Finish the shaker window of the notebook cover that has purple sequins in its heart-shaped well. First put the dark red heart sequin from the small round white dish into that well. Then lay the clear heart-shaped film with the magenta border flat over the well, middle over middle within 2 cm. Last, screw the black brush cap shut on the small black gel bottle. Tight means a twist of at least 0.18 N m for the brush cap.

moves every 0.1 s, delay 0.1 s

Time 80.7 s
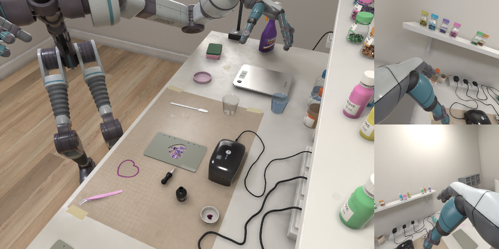C544 R417564377582557500526462411119t521486652i530630654m506630655e299635373 L563612463487567427401497515119t521513652i530370654m506370654e506649589

hold
Li499500500m500502500
Li497500500m500524498
L500500500i494500500m500554482
Li493500499m502567454
Lm503549448
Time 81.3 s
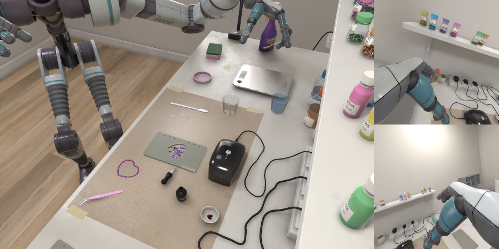C544 R417564377582557500527462411119t521486652i530630654m506630655e299635373 L563612463487567427401497515103t521514652i526371653m505410645e506649589

Lm502522462
hold
Lm500502492
Li499501500m500501494
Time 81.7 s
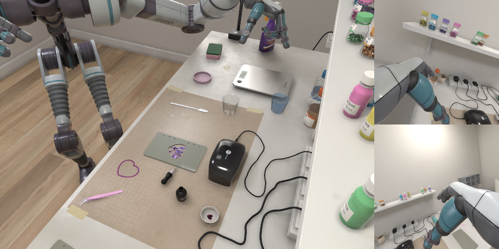C544 R417564377582557500527462411119t521486652i530630654m506630655e299635373 L563612463487567427401497515084t521514652i522375654m508445599e506649589

L498502493500501500500t500497501i499504500
L495505483500503500500t500493501i500507500
L491509470500506500500t500490501i500507499
L487513460500508500500t500489501i500507499
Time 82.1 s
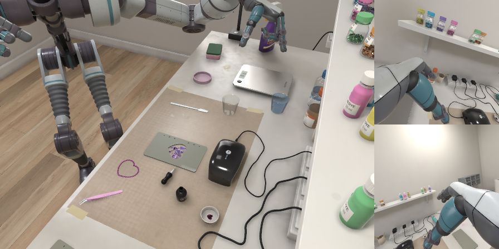C544 R417564377582557500527462411119t521486652i530630654m506630655e299635373 L562613459485567427402497518074t522509653i521383656m508446593e507648588

L485515453499510500500t500490500i500507499
L484516451499510499500t500489500i500508500
L484516450499510499500t500489500i500510500
L484515449499510500500t500489500i500505500e523477484
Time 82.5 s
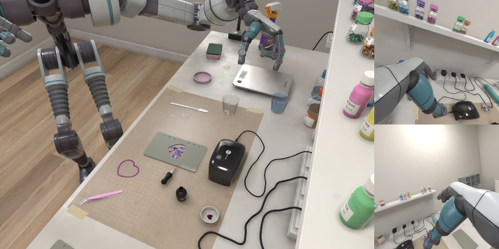C544 R417564377582557500527462411119t521486652i530630654m506630655e299635373 L555619440476567430405498531056t522495653i522392655m508446593e514644583

L484515449499511500500t500490500i500505500e525473483
L484516449499510500500t500501500i500501500
L483517449499510500500t500495500i501510500m500500498
L484515449499510500500t499500500i500501500m500499500
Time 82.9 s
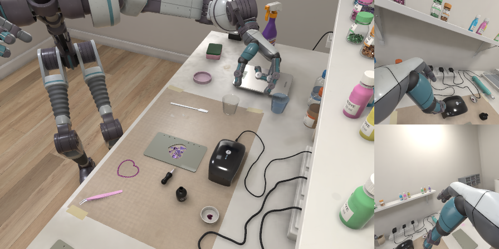C544 R417565377582557500527462411119t521486652i530630654m506630655e299635373 L548626420466567434410498544046t522488654i522398655m508446593e524633576

L484515449499510499500t500496500i500502500
L484515450499510499500t500495500i500504500e528440469
L485514454499509500500t500498500i499500500e525436467
L488511462499507500500e519437468
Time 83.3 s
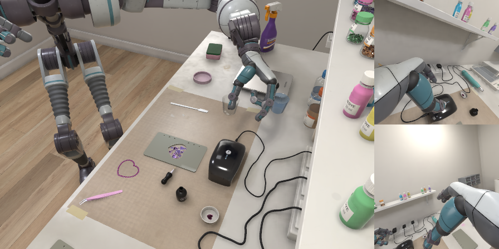C544 R417564377582557500527462411119t521486652i530630654m506630655e299635373 L541632399457567440418499557039t522483654i522403655m508445593e536614564

L490509468499506500500e514434467
L491509469499506500500i500499500m500501500e511426461
L490512467499506500500e507426452
L489513465499506500500
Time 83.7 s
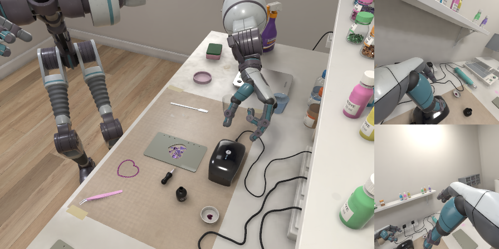C544 R417564377582557500527462411119t521486652i530630654m506630655e299635373 L537636386451567444424499565040t521483653i521401655m508446593e542586550

L489516462500507500500e500450440
L488521458500507500500e498460432
L486527457499507499500e498479433
L486530460499506499500e501505446
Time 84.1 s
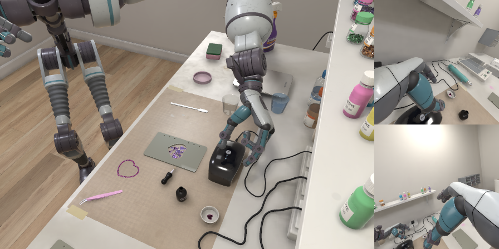C544 R417564377582557500527462411119t521486652i530630654m506630655e299635373 L531644370446567449431499572040t521483653i521401655m508446593e542563525

L489529467500504500500e503520461
L493522475500503500500
L496513484499502500500
L498505492
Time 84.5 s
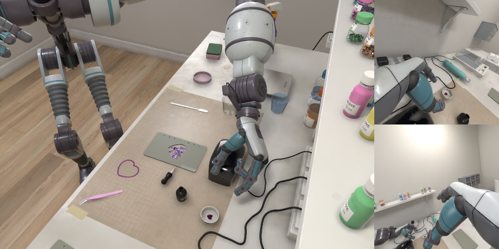C544 R417565377582557500527462411119t521486652i530630654m506630655e299635373 L527655358443567453436499577040t521483653i521401655m508446593e542563505

hold
hold
hold
hold
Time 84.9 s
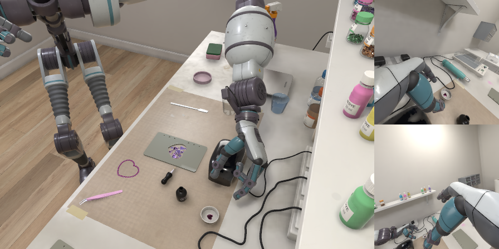C544 R417564377582557500527462411119t521486652i530630654m506630655e299635373 L526655357443567452436500577040t521483653i521401655m508446593e542566503

L494505492
L488510484
L483517476e504534487
L482518473e503535481
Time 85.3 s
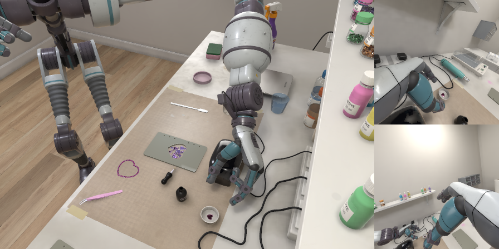C544 R417564377582557500527462411119t521486652i530630654m506630655e299635373 L523658353443567453436500577040t521483653i521401655m508446593e543571502

Re501500500 L483519478e501533485
L488516486e501528491
L494509495499499500500e501518497
Le501509502
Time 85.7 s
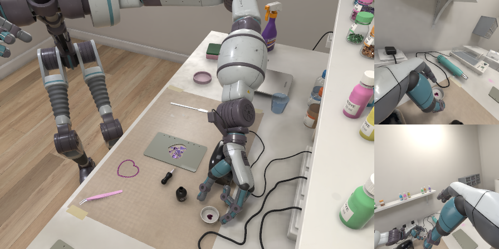C544 R417564377582557500527462411119t521486652i530630654m506630655e299635373 L517665345443567453436500577040t521483653i521401655m508446593e543582495

L499500500
hold
hold
hold
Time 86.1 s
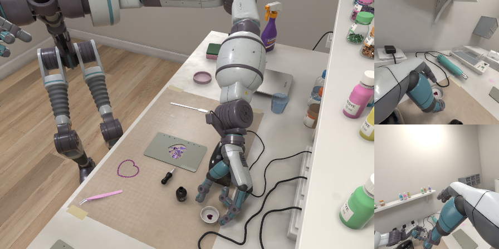C544 R417564377582557500527462411119t521486652i530630654m506630655e299635373 L517666345443567452435500576040t521483653i521401655m508446593e544585495

L500501500
L500503500
L500505500
L500506500
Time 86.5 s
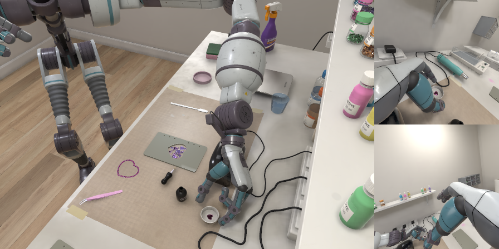C544 R417564377582557500527462411119t521486652i530630654m506630655e299635373 L517666345443567452435500576040t521483653i521401655m508446593e544586495

L500506500
L500505500
L500504500
L500504500
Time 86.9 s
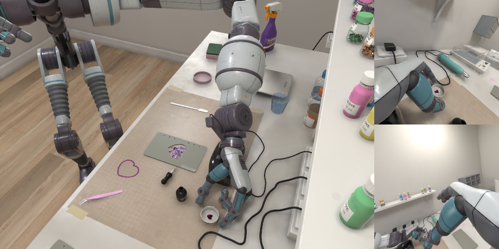C544 R417564377582557500527462411119t521486652i530630654m506630655e299635373 L517669345443567452435500576040t521483653i521401655m508446593e544588495

L501505500
L501505500
L500505500
L500505500
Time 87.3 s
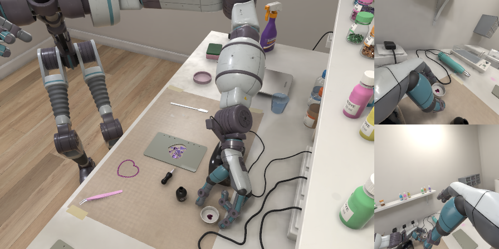C544 R417564377582557500527462411119t521486652i530630654m506630655e299635373 L517670345443567452435500576040t522483654i521401655m508446593e544589495

L500500500
hold
hold
hold
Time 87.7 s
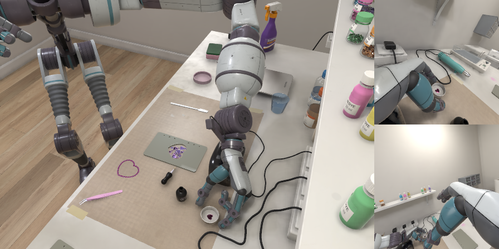C544 R417565377582557500527462411119t521486652i530630654m506630655e299635373 L517670345443567452435500576040t522483654i521401655m508446593e544589495

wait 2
L499500498t499498500i500502500
L499500496t499494500i500506500
L499500495t499491500i500509500
L499500495t499488500i501511500
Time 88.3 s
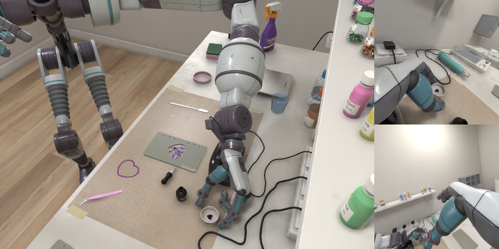C544 R417564377582557500527462411119t521486652i530630654m506630655e299635373 L516670344443567452435500576037t522482654i521403655m508446593e544589494

Lt499497499i500504499
Lt500493499i501508499m500500497
Lt500493498m501501496
Lt500491499i501508499
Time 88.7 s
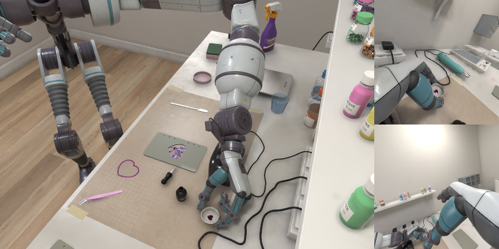C544 R417564377582557500527462411119t521486652i530630654m506630655e299635373 L516670343443567452435500576026t522474653i522410654m508446592e543589493

Lt500490498i501509498m500500496
Lt500489498i501511498m500500496
Li502512498m500500496
Lt501489498m500500496
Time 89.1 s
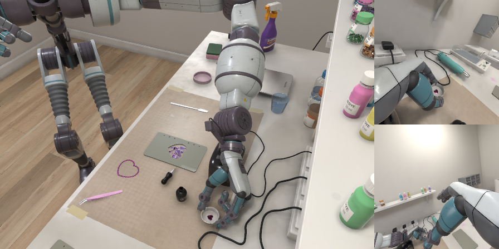C544 R417564377582557500527462411119t521486652i530630654m506630655e299635373 L516670343443567452435500576024t522473653i522412654m509446587e543589493

hold
Li501511498m500500496
Le500502500
Le501507504
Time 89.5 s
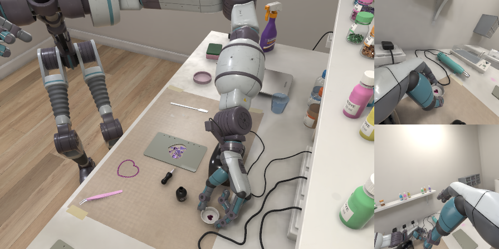C544 R417564377582557500527462411119t521486652i530630654m506630655e299635373 L516670343443567452435500576024t522473653i522412654m509447582e543589493

L500496500m500499498e501504504
L500490501501500500500e500493501
L500478501501501499500e499476500
Re499500500 L498472505502503498500m500498499e498467501
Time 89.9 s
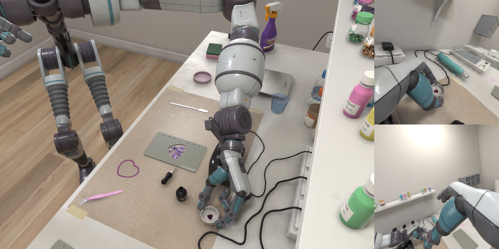C544 R417564377582557500527462411119t521486652i530630654m506630655e299635373 L516668343443567452435500576024t522473653i522412654m509446580e544590494

Re500499499 L496470510504505496500e497461503
L495470515506506494500e496458505
L493473519507508492500e496460510
L490482526510509490500
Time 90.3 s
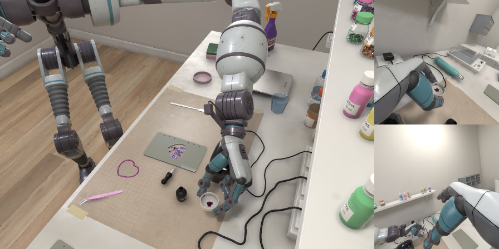C544 R417564377582557500527462411119t521486652i530630654m506630655e299635373 L515657347444572458440500580024t522473653i522412654m509444578e543576496

L488491531512510489500
L487496533514511488500
L487498534514511487500
L487498533513511487500
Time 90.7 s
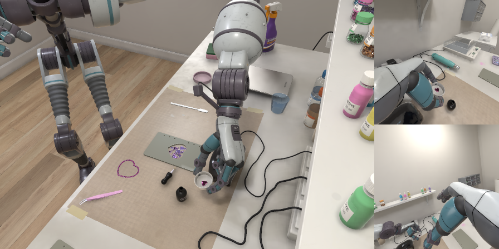C544 R417564377582557500527462411119t521486652i530630654m506630655e299635373 L512652357450583473448497586024t522473653i522412654m509444578e542566501

L488499534512511487500
L488500533512511486500
L487502533511511485500
L487503532510511484500
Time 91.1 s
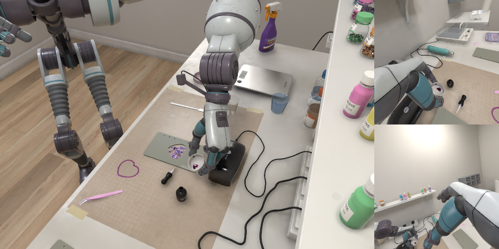C544 R417564377582557500527462411119t521486652i530630654m506630655e299635373 L507652374467594496461490592024t522473653i522412654m509444578e541560506

L487504533510511484500e497488504
L487504533510511484500
L487505533509511484500
L488505531508510485500
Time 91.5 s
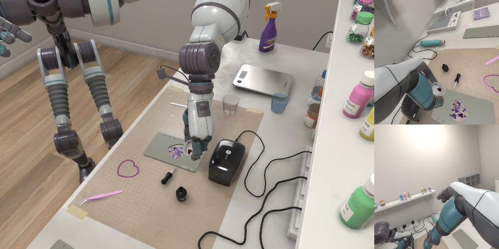C544 R417564377582557500527462411119t521486652i530630654m506630655e299635373 L503654388489599512473485595024t522472653i522412654m509444578e540555508

L489504528508509486500
L491503522507507489500
L493503516505505492500
L497502508
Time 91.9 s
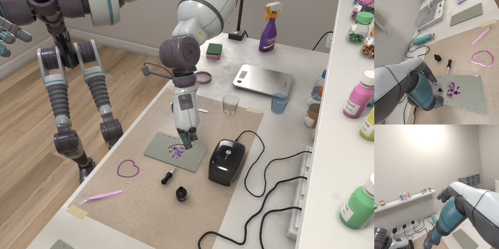C544 R417564377582557500527462411119t521486652i530630654m506630655e299635373 L500655400509597522481480596024t522472653i522412654m509444578e538550507

L499501503501501498500
hold
hold
L498502499501501497500
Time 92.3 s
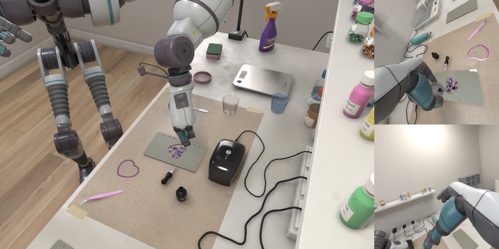C544 R417564377582557500527462411119t521486652i530630654m506630655e299635373 L499656402514596523483479596024t522472653i522412654m509444578e537549507

L496505499502502492500
L494508498503503487500
L493510498503504484500
L492512498503504482500
